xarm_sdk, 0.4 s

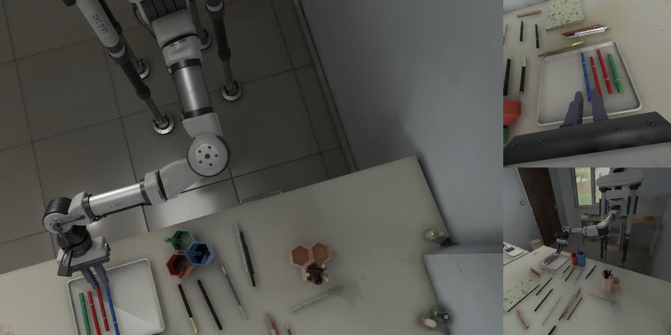R 707 -444 53, 71 -12 -69, -17 -99 0, 16. Camera 832 -70 1258, -17 8 -98, 45 89 -1
arm.set_servo_cartesian([706.9, -443.6, 52.5, -179.9, -46.0, -9.9])
arm.set_gripper_position(122)

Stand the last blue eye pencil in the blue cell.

arm.set_servo_cartesian([717.6, -443.5, 21.8, -179.8, -46.0, -10.0])
